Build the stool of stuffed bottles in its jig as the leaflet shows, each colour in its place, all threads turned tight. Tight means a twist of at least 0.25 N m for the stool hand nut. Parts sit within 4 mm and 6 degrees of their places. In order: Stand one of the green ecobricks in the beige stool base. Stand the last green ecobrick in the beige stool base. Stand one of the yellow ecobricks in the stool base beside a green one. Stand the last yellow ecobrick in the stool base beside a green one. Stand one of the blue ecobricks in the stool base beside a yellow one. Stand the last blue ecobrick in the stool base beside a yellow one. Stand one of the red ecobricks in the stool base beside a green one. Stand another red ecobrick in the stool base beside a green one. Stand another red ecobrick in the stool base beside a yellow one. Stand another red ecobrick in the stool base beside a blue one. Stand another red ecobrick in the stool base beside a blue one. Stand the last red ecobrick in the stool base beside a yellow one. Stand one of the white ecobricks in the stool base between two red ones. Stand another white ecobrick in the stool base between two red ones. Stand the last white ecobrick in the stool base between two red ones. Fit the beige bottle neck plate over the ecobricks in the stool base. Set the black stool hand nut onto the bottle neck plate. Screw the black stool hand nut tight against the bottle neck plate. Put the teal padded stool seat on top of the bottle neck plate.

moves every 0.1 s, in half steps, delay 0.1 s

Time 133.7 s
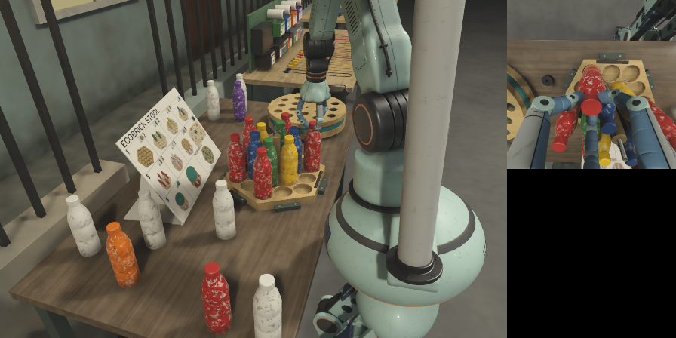C532 R540632523500600500425500434024t500480645i517510645m483510645e545501469

R500516500
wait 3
R500500500
hold
hold
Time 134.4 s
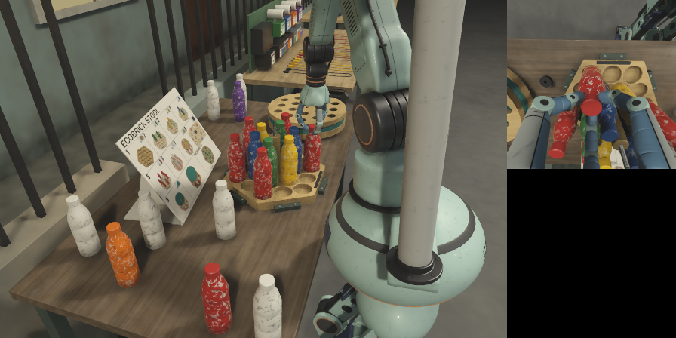C532 R540634523500600501425500434024t500480645i517510645m483510645e544503471

hold
R500500500
hold
hold
hold
Rt500515493i484490491m517490490
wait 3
Rt500512495i486492493m514492493
R500502500t500505498i495497498m505497498
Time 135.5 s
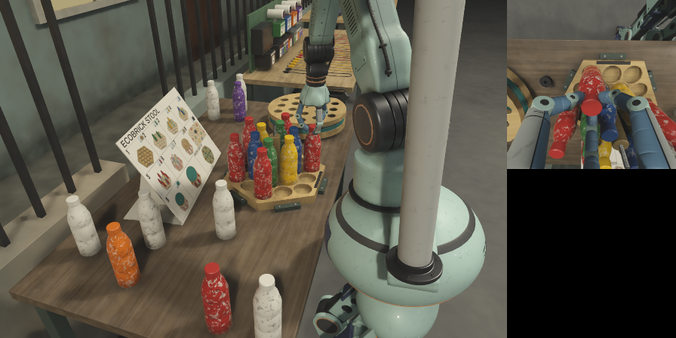C532 R540634523500600501425500434025t500480646i518511645m482511645e544503471

Rt500499500i501500500m499500500
Rt500497500i502501500m497501500
Rt500497500i502501500m498501500
hold
R500502500
Rt500499500i501501500m499501500
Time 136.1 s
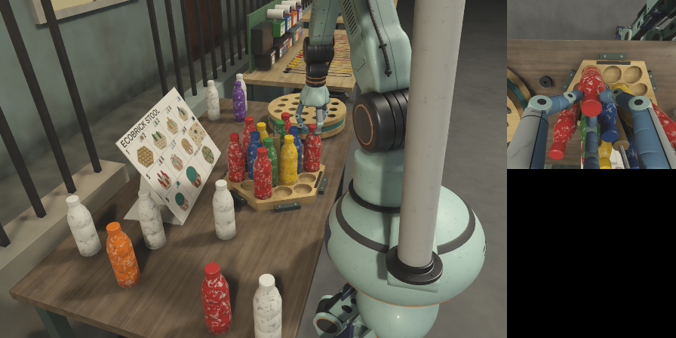C532 R540635523500600500425500434030t500476646i520512645m480511645e544503471

Rt500498501i502501501m498501501
R500498500
Rt500498501i502501501m498501501
hold
Rt500499500i502501500m498501500
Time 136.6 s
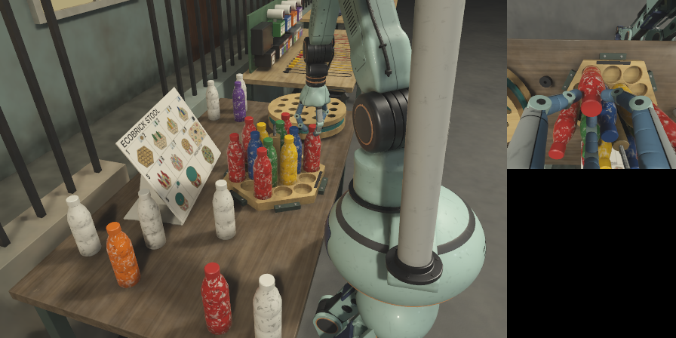C532 R540635523500600500425500434035t500474647i522513646m478513646e544503471

R500498500t500495500i505503500m495503500
R496476498t500493500i506504500m494504500
R493452492i505503500
R477444467
R458450439
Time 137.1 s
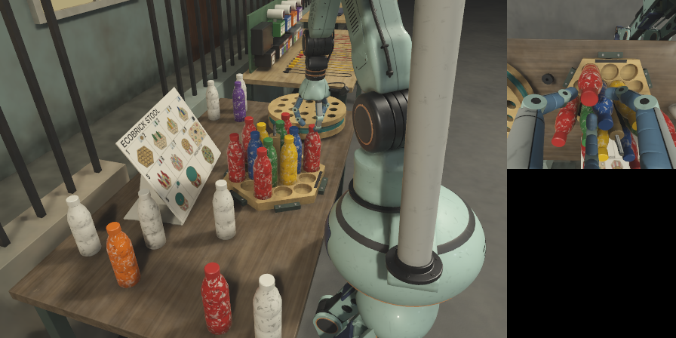C532 R539628521500600501425500434048t500468647i528516646m473516646e545500467

R445470420
R437490411
R434500407
R436502408
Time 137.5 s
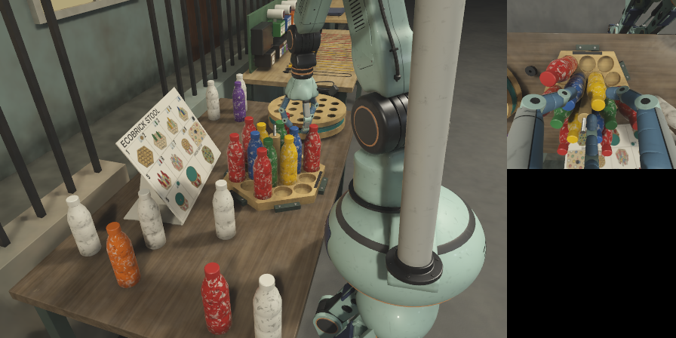C532 R526622503500600501425501434049t500467647i528517646m472517646e542493452

R437502407
R436502408
R437502407
R439502406
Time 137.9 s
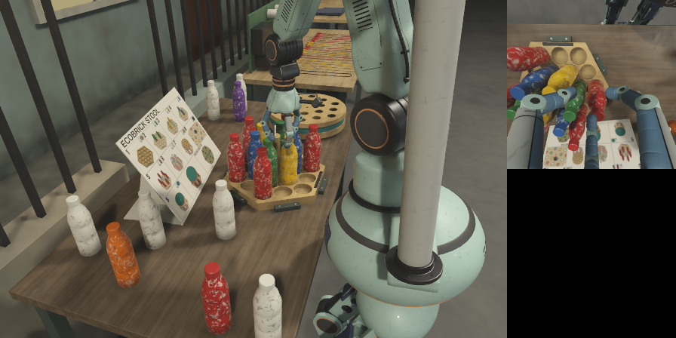C532 R513623483501600501425501434049t500467647i528517646m472517646e540490441

R440502404
R444502402
R447502401
R449502397
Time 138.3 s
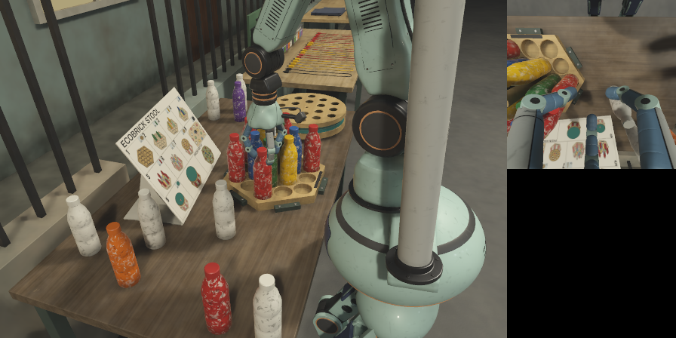C532 R500623462501600501425501434049t500467647i528517646m472517646e539489433

R451504396
R454504396
R459504396
R461504392
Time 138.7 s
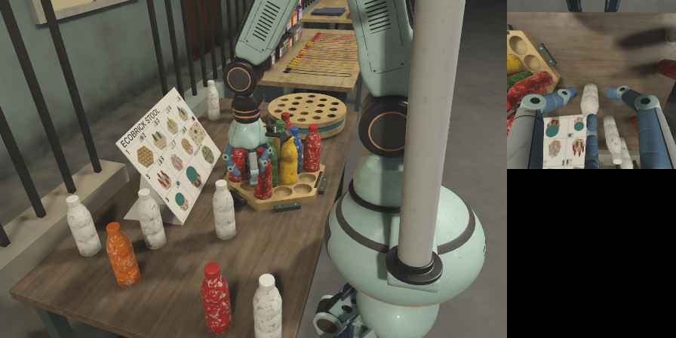C532 R490623439501600501425501434049t500467647i528517646m472517646e537489427

R463504391
R465504388
R469504390
R470504391
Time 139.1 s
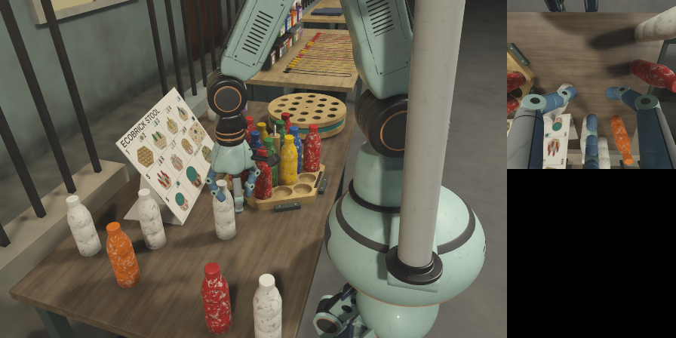C532 R483624415501600501425501434049t500467647i528517646m472517646e532490421

R469506390
R469506390
R469504397
R473504406
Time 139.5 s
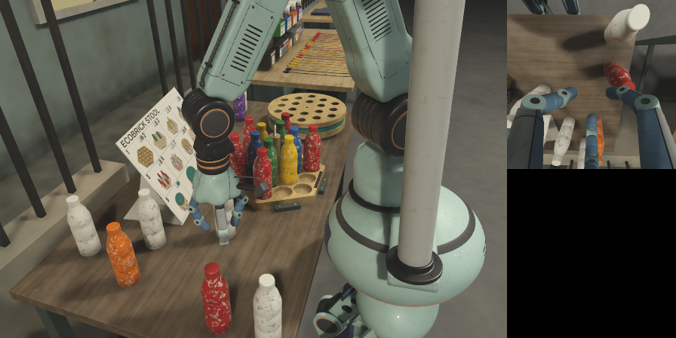C532 R477625392501600501425501434049t500467647i528517646m472517646e525493413

R480504428497500501500
R486504454
R492502477
R498500492
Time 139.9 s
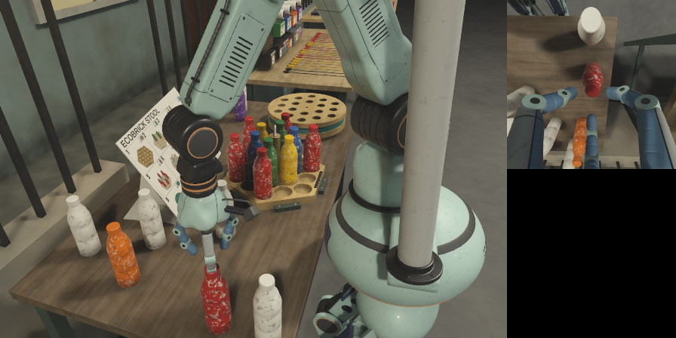C532 R473625378500600501425501434049t500467647i528517646m472517646e520496406

hold
R500500500
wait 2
R501518503
R503534504499500502500t500505500i496498500m503498500
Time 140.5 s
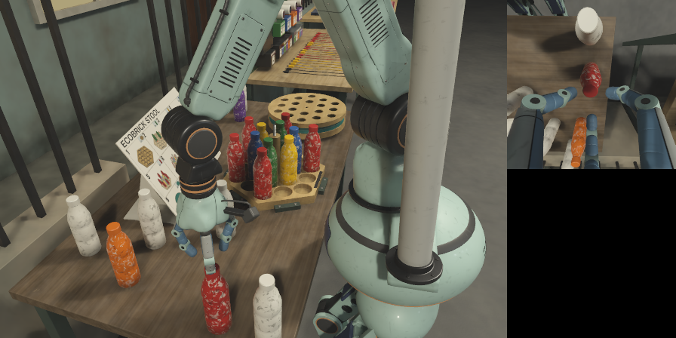C532 R473625378500600500425500434049t500467647i528517646m472517646e520496406

R501540503
R502540501t500505500i496498500m508495500
R502534501t500505500i496497500m503498500
R502526501t500505500i496497500m503498500
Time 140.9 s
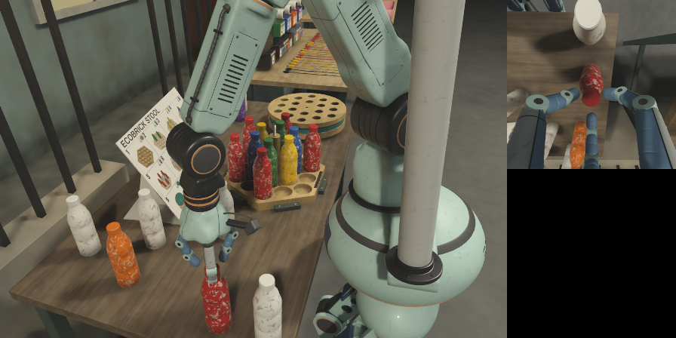C532 R473633378500600500425500434041t500472647i525515646m475515646e515499404

R500514500m503498500
Rt500502499i498499499m503498499
Rt500507497i491495496m510494496
Rt500502499i498499499m502499499
